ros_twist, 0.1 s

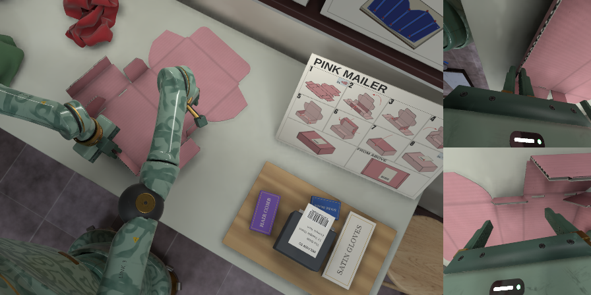R 620 -49 67, -8 1 -100, -99 6 8, 110. L 445 58 62, 1 -26 -97, 99 -10 3, 9. Base. Camera 381 -339 1135, 20 14 -97, 52 -86 -1

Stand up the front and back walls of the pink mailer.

right_twist: {linear: {x: 0.000, y: 0.000, z: 0.000}, angular: {x: 0.00, y: 0.00, z: 0.00}}
right_gripper: {position: 0.110}
left_twist: {linear: {x: -0.007, y: 0.002, z: 0.025}, angular: {x: 0.00, y: 0.00, z: 0.00}}
left_gripper: {position: 0.000}
cmd_vel: {linear: {x: 0.000, y: 0.000}, angular: {z: 0.00}}
